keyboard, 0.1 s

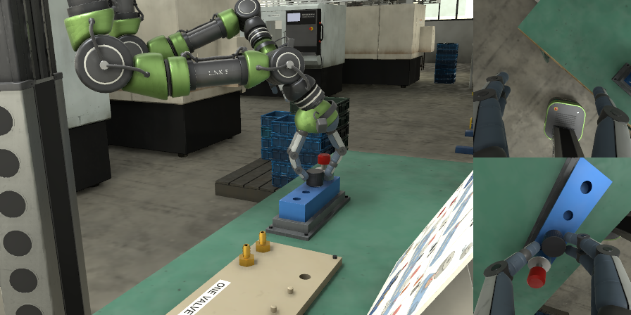R 161 302 986, 1 100 0, -100 1 -7, 37, tips 0 -28 145, 12 27 146, -12 27 147. L 122 178 1344, 37 93 7, 9 4 -100, 126, tips 0 75 145, 12 -74 147, -12 -74 147. Base. Camera 397, -1 26 97, 100 3 0

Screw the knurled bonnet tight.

-
